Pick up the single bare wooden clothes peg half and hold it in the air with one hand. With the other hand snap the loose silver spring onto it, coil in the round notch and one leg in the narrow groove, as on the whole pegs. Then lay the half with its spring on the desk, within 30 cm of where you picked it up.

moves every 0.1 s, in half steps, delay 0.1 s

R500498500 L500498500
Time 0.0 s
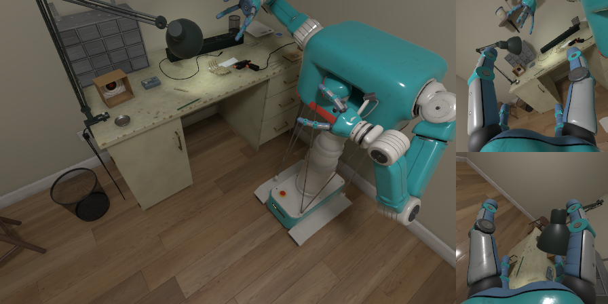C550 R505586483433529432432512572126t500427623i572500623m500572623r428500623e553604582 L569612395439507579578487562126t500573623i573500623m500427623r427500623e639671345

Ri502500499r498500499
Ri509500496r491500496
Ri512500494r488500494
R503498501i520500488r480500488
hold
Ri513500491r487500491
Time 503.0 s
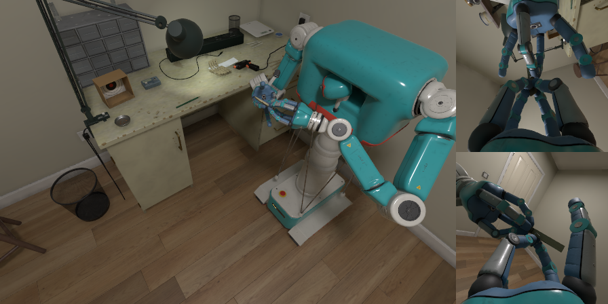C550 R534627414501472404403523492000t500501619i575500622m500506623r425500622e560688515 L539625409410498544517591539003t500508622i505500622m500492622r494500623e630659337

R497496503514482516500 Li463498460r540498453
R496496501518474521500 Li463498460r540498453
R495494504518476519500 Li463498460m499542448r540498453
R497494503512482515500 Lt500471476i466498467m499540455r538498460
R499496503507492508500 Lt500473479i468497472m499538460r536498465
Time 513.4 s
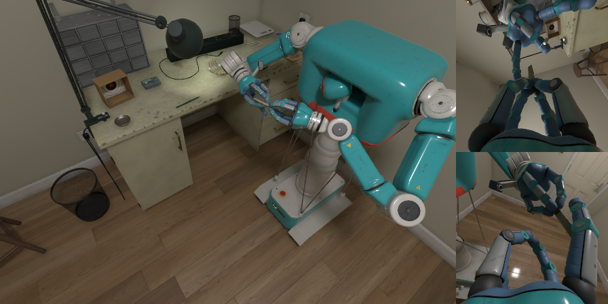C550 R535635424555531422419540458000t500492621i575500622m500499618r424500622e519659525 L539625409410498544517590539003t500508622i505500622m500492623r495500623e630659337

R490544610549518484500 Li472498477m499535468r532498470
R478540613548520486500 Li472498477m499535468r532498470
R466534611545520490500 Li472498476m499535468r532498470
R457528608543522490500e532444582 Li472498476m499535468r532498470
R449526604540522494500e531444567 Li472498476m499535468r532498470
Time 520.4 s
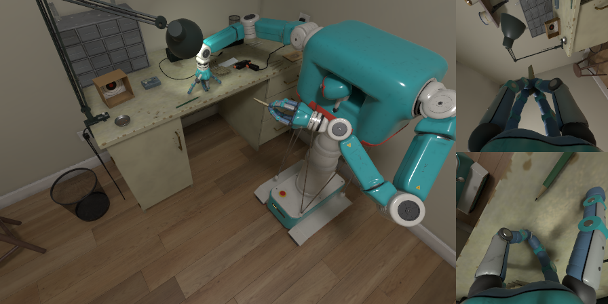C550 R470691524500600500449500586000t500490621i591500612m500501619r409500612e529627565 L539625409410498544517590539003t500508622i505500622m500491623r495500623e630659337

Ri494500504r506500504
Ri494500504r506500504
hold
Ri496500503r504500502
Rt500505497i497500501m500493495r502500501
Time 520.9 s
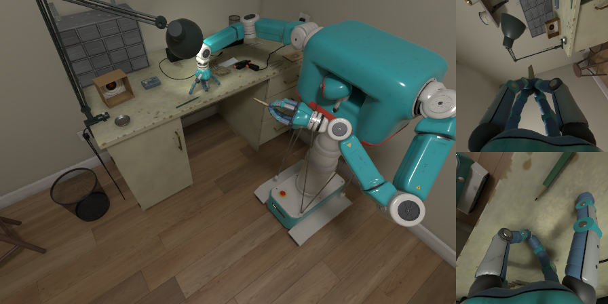C550 R470691524500600500449500586000t500489621i584500618m500501620r416500618e529627565 L539625409410498544517590539003t500508622i505500622m500491623r495500623e630659337

Rt500511493i499500500m500484488
Rt500516489m500479482r503500501
Ri496500502r504500502
R502494499t500512493i495500503m500485488r504500502
R502488499t500509495m500488491r504500502
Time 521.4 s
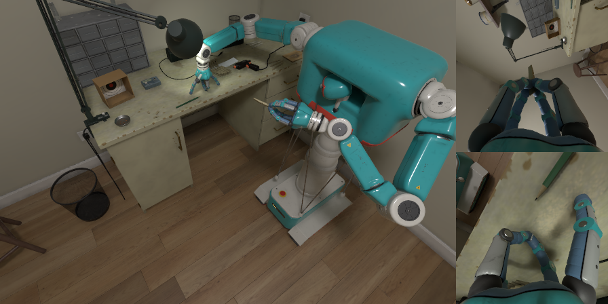C550 R470691524500600500449500586000t500492620i581500619m500497617r420500620e529627565 L539625409410498544517590539003t500508622i505500622m500491623r495500623e630659337

R502480499500496500500t500497502i517500489m500505504r483500489
R504472499497486499500t500503498i514500491m500498499r486500491
R507470495497474497500t500498501i516500489m500505503r484500489
R511470494494458496500t500503499i504500497m500498499r496500497
R514472491490442495500t500506497i496500503m500493495r504500503
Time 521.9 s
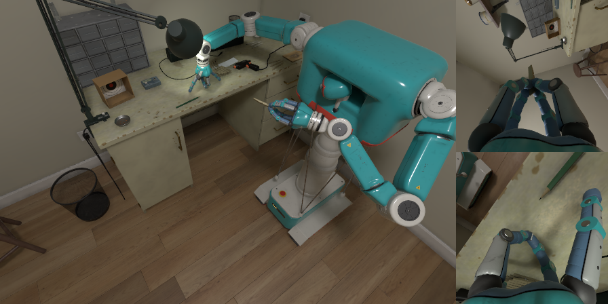C550 R471686524501600499441501580000t500492620i591500613m500498619r409500613e529624566 L539625409410498544517590539003t500508622i505500622m500491623r495500623e630659337

R517480487487428494500i495500504r505500504
R519484487485418495500i495500504m500492495r505500504
R520486486484416497500i494500504r506500504
R520488486481416501500t500506497
R518490485479416501500i495500503r506500504
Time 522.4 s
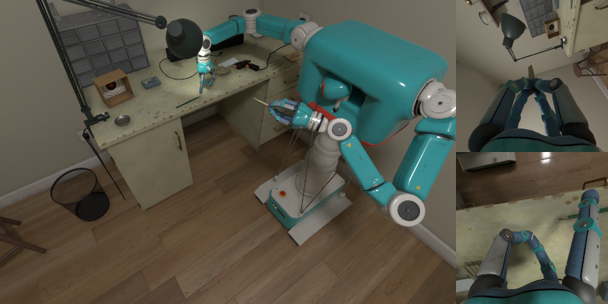C550 R476680519509599489402510516000t500492620i587500616m500498619r413500616e531621568 L539625409410498544517590539003t500508622i505500622m500491623r495500623e630659337

R518490485479416501500i495500503r505500503
R518488485478416504500i495500503r505500503
R520488486477416506500r503500502
R520492486474418510500i497500502r502500501
R519496487472420510500t500497502i507500495m500507504r492500495
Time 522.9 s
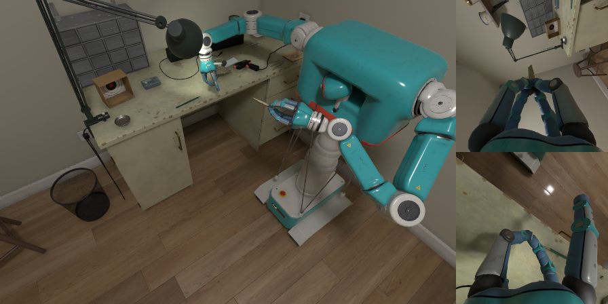C550 R481678515517596479420500440000t500492621i580500620m500498619r420500620e532624568 L539625409410498544517590539003t500508622i505500622m500491623r495500623e630659337

R517498487473418512500t500500501i515500489m500502501r485500489
R517502487471420515500t500504498i510500493m500496498r490500493
R518510485470420517500t500508495i500500499m500490493r499500499
R518516485468420518500i494500504r506500504
R515518488472432517500
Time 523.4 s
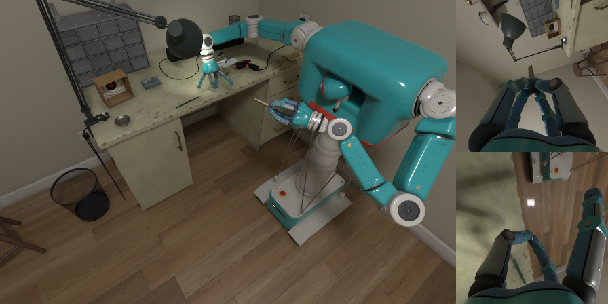C550 R486679511523592468486471405000t500493621i588500614m500499619r410500614e534631568 L539625409410498544517590539003t500508622i505500622m500491623r495500623e630659337

R507510495484464510500t500506497i495500503r506500504
R502502499i495500503r506500503
Ri494500503m500492495r506500503
R500498504498498501500r506500503
R488496519491482505500i496500502r505500503
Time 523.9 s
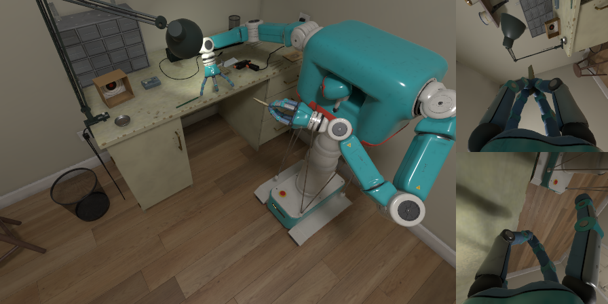C550 R487682509525590465510461408000t500492622i581500619m500499619r419500619e534633568 L539625409410498544517590539003t500508622i505500622m500491623r495500623e630659337

R478500534484466510500i497500502r504500502
R486516526481458513500t500507496i497500502
R500530511480458514500i497500502r502500501
R503526503483466513500t500499501i519500488m500505503r480500487
R503514501490476508500t500502499i518500489m500500501r481500488
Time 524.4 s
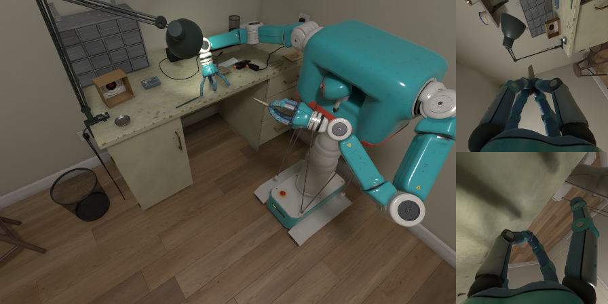C550 R484686514528587460543451424000t500492622i577500621m500498619r424500622e535638567 L539625409410498544517590539003t500508622i505500622m500491623r495500623e630659337

R501504502495488504500t500506497i511500493m500494496r489500493
Rt500508495i498500502m500490493r503500502
Rt500508496i495500504m500490493r505500504
Ri496500503r506500504
Rr506500504
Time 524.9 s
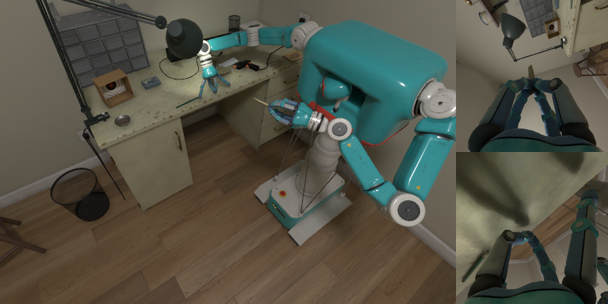C550 R484687515529587459550450429000t500493622i588500615m500500620r412500615e535639567 L539625409410498544517590539003t500508622i505500622m500491623r495500623e630659337

Ri497500502
Rr506500503
Rr505500503
Rm500490494r504500502
Ri499500501r504500502
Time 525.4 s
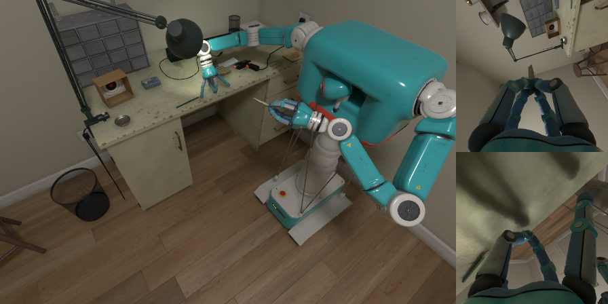C550 R484687515529587459550450429000t500493622i585500618m500499620r420500620e535639567 L539625409410498544517590539003t500508622i505500622m500491623r495500623e630659337

R503498497
R513498484
R524500472i500500499r502500501
R523502470
R517506477m500490493
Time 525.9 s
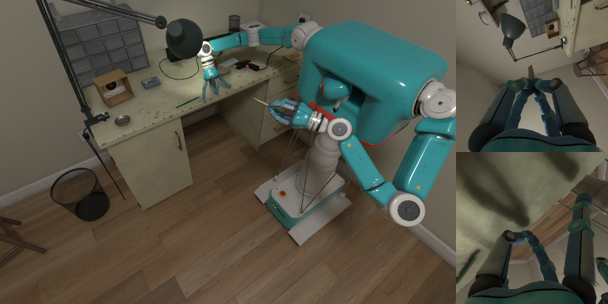C550 R488688510529587459550450429000t500492622i583500619m500499621r423500622e536640567 L539625409410498544517590539003t500508622i505500622m500491623r495500623e630659337

R510508488
R504510499t500508495i503500498
R501506502
hold
hold
